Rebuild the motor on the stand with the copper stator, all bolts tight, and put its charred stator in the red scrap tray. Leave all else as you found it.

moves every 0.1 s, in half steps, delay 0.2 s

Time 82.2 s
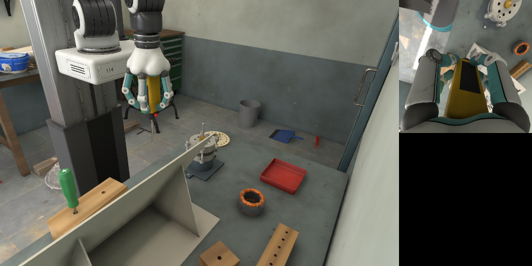C530 R467569402499600502546502411040t500468645i525493645m514520644r484522646l471488645e426437463

R424522429
R425528431497498501500
R429534435
R442542444
R456546458
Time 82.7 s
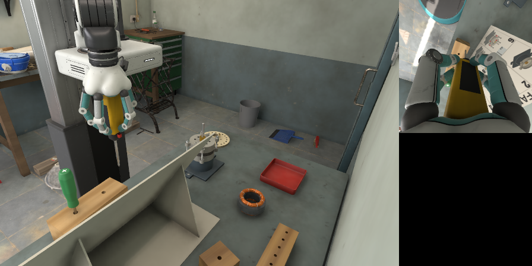C530 R448576383499600502547502412040t500468645i525493645m514520644r484522646l471488645e425440449

R474540477
R489530494
R500514500
R501502503
R499498502
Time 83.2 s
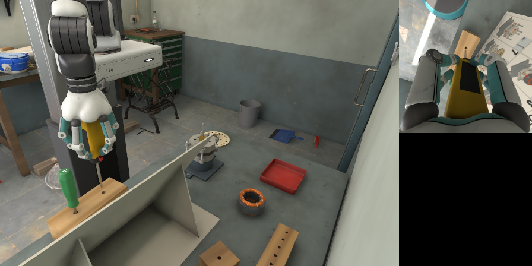C530 R442585377499600501547502412040t500468645i525493645m514520644r484522646l471488645e426444439

hold
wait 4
R499496504
R500496504
hold
hold
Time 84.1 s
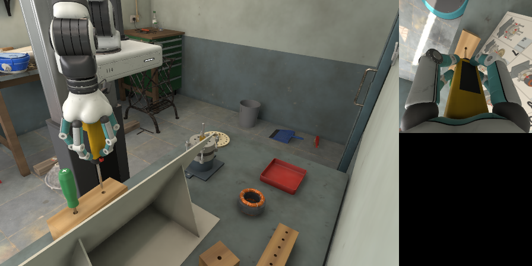C530 R442585377499600501547502412040t500468645i525493645m514520644r484522646l471488645e426444440

hold
R497506501
R500516500500498500500
R500524500
R499532502
R499546502
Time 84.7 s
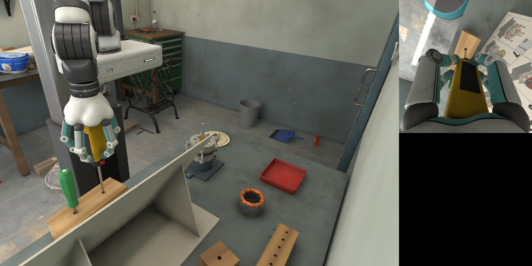C530 R442589377498600501548502412040t500468645i525493645m514520644r484522646l471488645e427446437

R499556502
R499550502
R497538501
R499524502
R499516502
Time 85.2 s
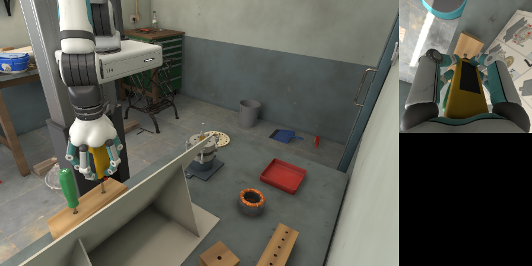C530 R442602377498600501548502412040t500468645i525493645m514520644r484522646l471488645e429452427

R499506502
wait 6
R499496502t500524488i471509480m483477482r519474480l530512482
R499494502t500518492i477507486m487482488r515480486l523510488
Rt500510497i488504494m493491495r508489494l512505495
R499492502t500501500i499500500m500499500r500499500l501500500
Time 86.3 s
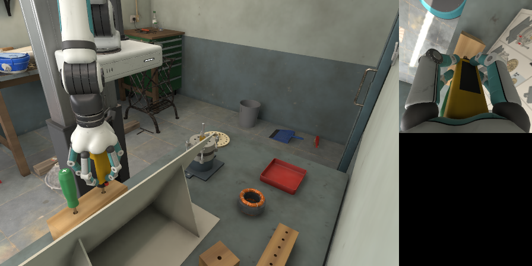C530 R442605377498600501548502412041t500468645i525493645m514520644r483522646l470488645e430453425

R499490502t500500499i499500500m500500499r500499500l500500499
R499488502t500500499i500500499m500500499r500500499l500500499
R497488501t500500499i500500499m500500499r500500499
R497488501i500500499r500500499l500500499
R499490502t500496500i504499500m502503500r498504500l496499500
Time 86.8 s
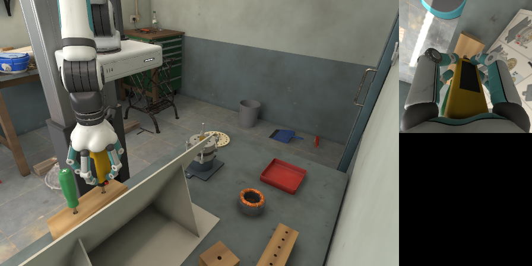C530 R442603377498600501548502412045t500465646i528492646m516522645r482524646l468487645e429452427

R499494502t500490500i513496500m508511501r493510500l491499501
Rt500491501i512496501m509512502
Rt500496501i508497501m506508502
Rr499502501l498500501
Rt500502500
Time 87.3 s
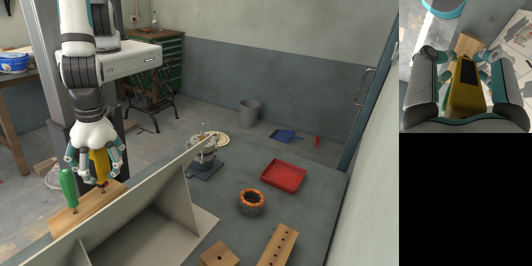C530 R442602377499600501548502412066t500457646i538488646m523532646r476533646l461486646e429452428

R499492502t500501500
R499478502
R499456504
R497430501
R497412501
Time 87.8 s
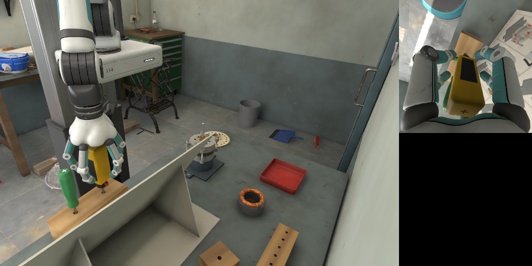C530 R442597377499600501548502412068t500458647i539488647m524534647r476534647l460486647e428449431

R499402502
R504410506t500503500i497501500m498497500r503496500l503502500
R512430513t500507500i493502500m496494500r505494500l506503500
R531452527500502500500t500510500i490503500m494491500r506491500l509503500
R551468545500504500500t500511500i489503500m493490500r507491500l511503500
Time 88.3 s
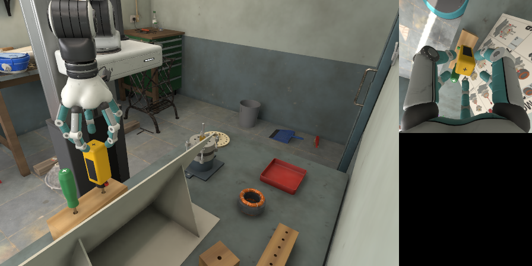C530 R443575379499600501548501412061t500461647i537488647m523532647r478531647l462488647e424441448

R569480560501506498500t500511500i489503500m493490500r504495500l511503500
R577490568501506498500t500505500i495502500m496495499r504495499l505502500
R578500570501506498500t500505500i495502500m497496499r503496499l505502500
R579504568501506498500t500503499i496502498m497496498r503495498l504502498
R579508568501506498500t500510495i485505493m491487493r509487493l515505493
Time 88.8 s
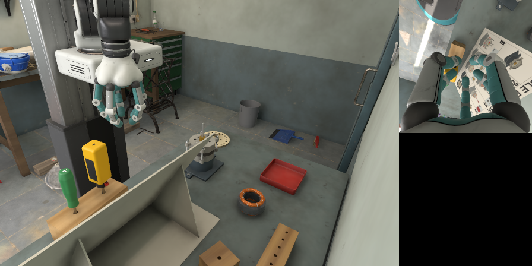C530 R462570394499600500544501410036t500474647i525492647m515520646r485522647l474492647e426438459

R579512568501506498500t500501500i499500500m500500501r500499500l502500500
R577516568501506498500t500505498i493502497m497495497r504495497l506502497
R577518568501506498500t500495503i507498504m504506504r496505504l494498504
R578522566501506498500i505498502m503504502l496499502
R578524566501506498500t500496502
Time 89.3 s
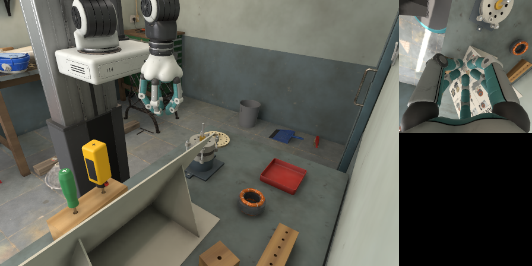C530 R483573412499600500539500408022t500480645i517495644m511514644r489515644l482494644e432438462

R576530565
R574534564501504496500
R566542557501506496500
R553548546
R534546530501502498500
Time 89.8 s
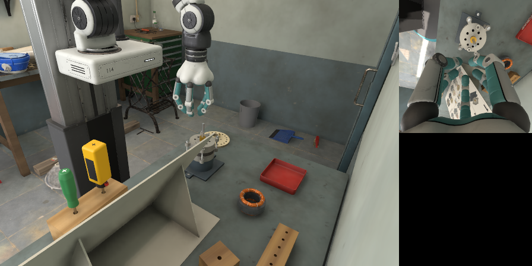C530 R503582429499600500534500406031t500476647i523493646m514519646r486519647l478493646e446442461

R512538513
R501524503
R496510499
hold
hold
